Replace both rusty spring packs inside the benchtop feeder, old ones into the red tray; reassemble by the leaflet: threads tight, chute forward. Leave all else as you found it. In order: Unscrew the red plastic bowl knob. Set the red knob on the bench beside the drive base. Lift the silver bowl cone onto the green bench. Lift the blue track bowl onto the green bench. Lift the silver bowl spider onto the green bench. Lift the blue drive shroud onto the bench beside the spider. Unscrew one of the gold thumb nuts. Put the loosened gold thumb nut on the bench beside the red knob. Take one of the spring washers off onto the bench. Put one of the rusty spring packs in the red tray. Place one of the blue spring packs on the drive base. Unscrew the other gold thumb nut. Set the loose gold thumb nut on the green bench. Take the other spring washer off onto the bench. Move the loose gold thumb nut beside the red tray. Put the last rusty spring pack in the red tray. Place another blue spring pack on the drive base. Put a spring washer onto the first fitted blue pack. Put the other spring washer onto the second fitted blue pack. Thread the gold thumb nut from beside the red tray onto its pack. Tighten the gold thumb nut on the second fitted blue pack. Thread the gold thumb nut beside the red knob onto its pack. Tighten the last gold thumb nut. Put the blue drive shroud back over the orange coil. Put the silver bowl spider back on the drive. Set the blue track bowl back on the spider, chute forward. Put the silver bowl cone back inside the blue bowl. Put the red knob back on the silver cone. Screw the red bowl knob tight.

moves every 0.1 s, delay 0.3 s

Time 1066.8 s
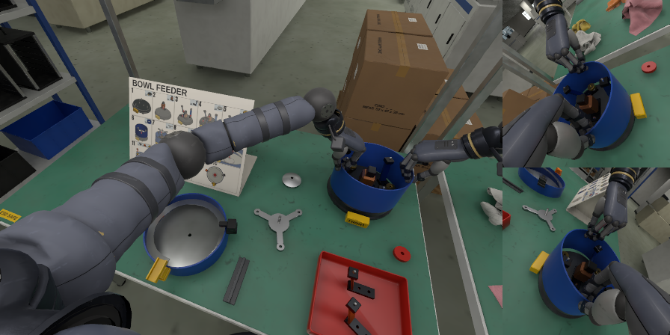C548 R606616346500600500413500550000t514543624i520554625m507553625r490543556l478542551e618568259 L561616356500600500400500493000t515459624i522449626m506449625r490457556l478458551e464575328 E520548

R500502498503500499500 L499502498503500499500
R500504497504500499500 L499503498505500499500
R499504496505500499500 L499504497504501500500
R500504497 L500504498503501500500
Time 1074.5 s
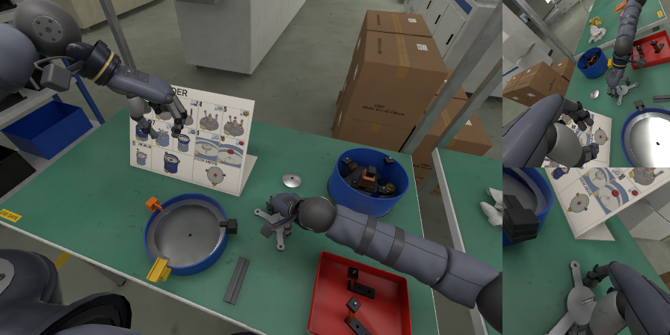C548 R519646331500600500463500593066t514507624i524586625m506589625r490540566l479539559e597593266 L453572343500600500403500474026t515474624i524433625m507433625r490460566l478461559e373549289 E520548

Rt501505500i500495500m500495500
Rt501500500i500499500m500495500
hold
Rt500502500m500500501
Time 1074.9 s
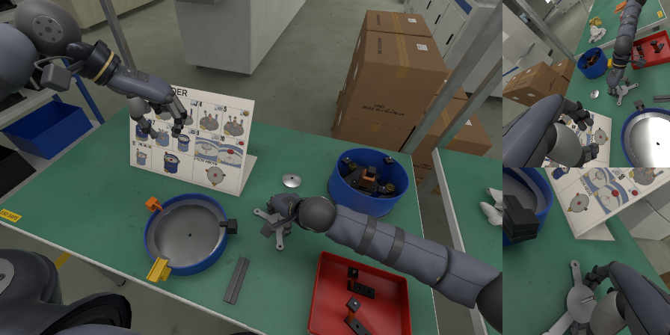C548 R519646331500600500463500593057t515510624i524582625m506582625r490540566l479539559e597593266 L453572343500600500403500474026t515474624i524433625m507433625r490460566l478461559e373549289 E520548

Rt501516499i499493500m500495500r500500499l500500499
Rt502530496i499486499m500489498r500500497l500500497
Rt503538491i498482497m499484496
Rt502535491i498481497m499483495r500500497
Rt503536490i498479496m500481495r500500497l501501498
Rl501501498
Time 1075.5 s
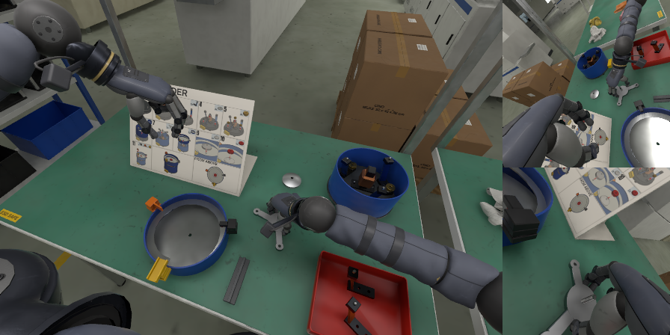C548 R519646331500600500463500593053t515513624i524581625m506581625r490540563l479539557e597593266 L453572343500600500403500474026t515474624i524433625m507433625r490460566l478461559e373549289 E520548

R501499500r500500497l501501498
R501494500i498480497r500501497l500500498 L500500500
R500486500
R500477500r500501497l500500498
R503468501
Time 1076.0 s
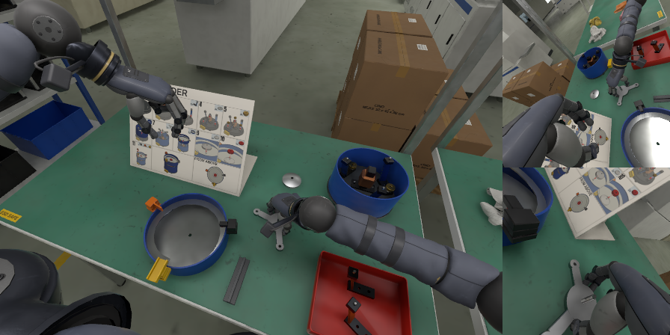C548 R519646331500600500463501593052t515513624i524581625m506580625r490540560l479540554e597592266 L453572343500600500403500474026t515474624i524433625m507433625r490460566l478461559e373549289 E520548

R508461503
R516457507t502536491r500501499l500501499e514475506
R525458510e519472502
R533461513e521473497
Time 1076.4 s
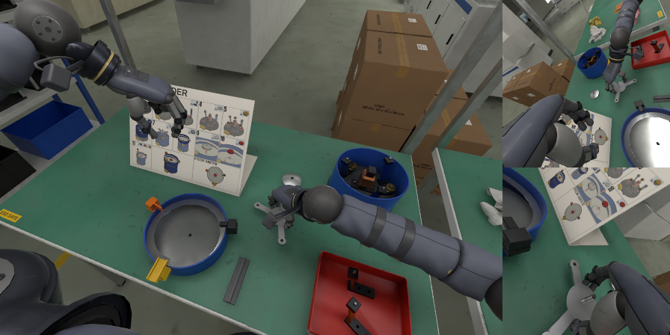C548 R520633332500600500463500593052t515513624i524581625m506580625r490541557l479540552e600587268 L453572343500600500403500474026t515474624i524433625m507433625r490460566l478461559e373549289 E520548

R539467515r499502499l500501499
R543473517500499500500
R545478519
R547482519
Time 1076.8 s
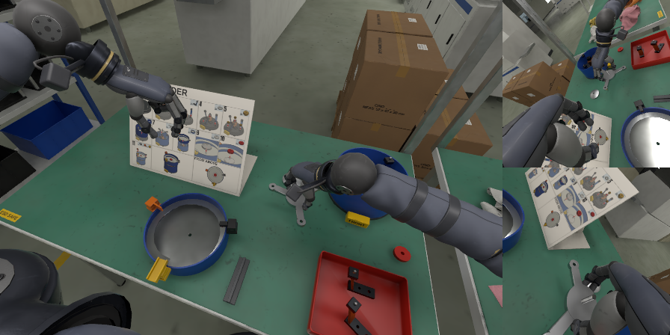C548 R534617337500600500463500593052t514513624i524581625m506580625r490542556l478541551e608576267 L453572343500600500403500474026t515474624i524433625m507433625r490460566l478461559e373549289 E520548

R548486519500499500500
R549490519
R550493520
R549496520t504536491
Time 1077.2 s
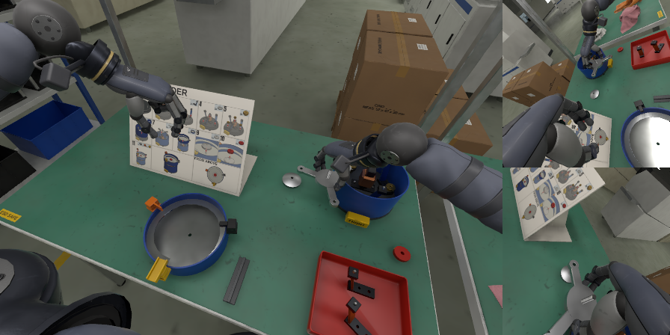C548 R554609345500600500461500592052t514513624i524581625m506580625r490543556l478542551e615570262 L453572343500600500403500474026t515474624i524433625m507433625r490460566l478461559e373549289 E520548

R549500519500499500500
R544504517e502496499
R535509514
R523510509
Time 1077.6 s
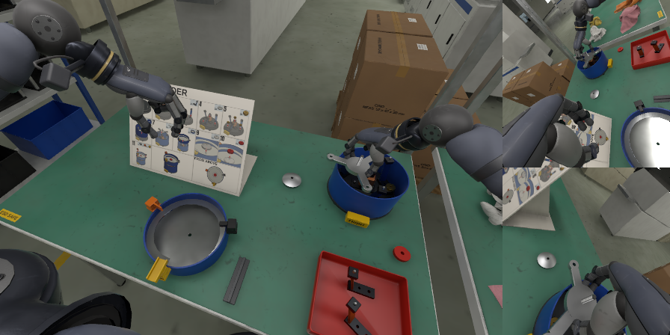C548 R575607353500600500460500592052t514513624i524581625m506580625r490543556l478542551e618568260 L453572343500600500403500474026t515474624i524433625m507433625r490460566l478461559e373549289 E520548

R510506504
hold
hold
hold
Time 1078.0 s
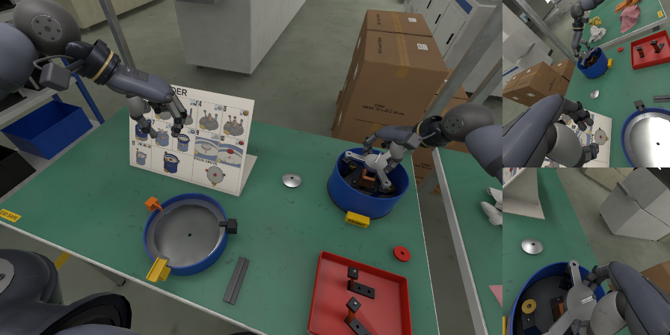C548 R586611358500600500460500592052t514513624i524581625m506580625r490543556l478542551e617568260 L453572343500600500403500474026t515474624i524433625m507433625r490460566l478461559e373549289 E520548

hold
R500500499500500501500
R501502499499501502500
R501504499499501503500
R500504499
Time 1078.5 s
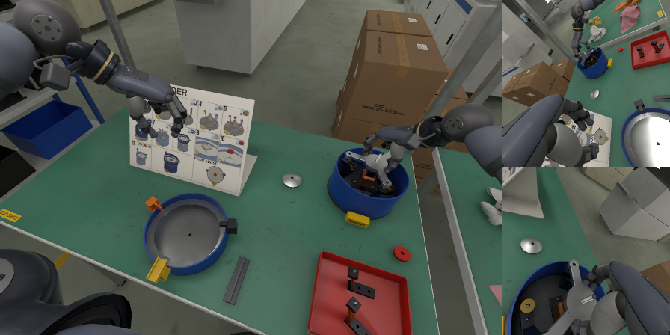C548 R586611358500600500460500592052t514513624i524581625m506580625r490543556l478542551e618568260 L453572343500600500403500474026t515474624i524433625m507433625r490460566l478461559e373549289 E520548

R500504500
R500504500
R500504500
R500505499t505537491
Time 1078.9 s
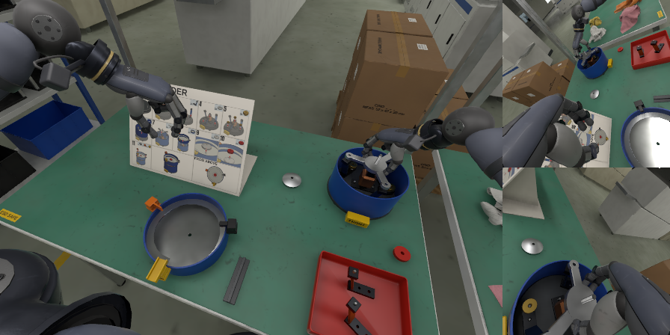C548 R586613357497600499461500592052t514513624i524581625m506580625r490543556l478542551e617569260 L453572343500600500403500474026t515474624i524433625m507433625r490460566l478461559e373549289 E520548

R500506499
hold
R500499500499500500500
hold
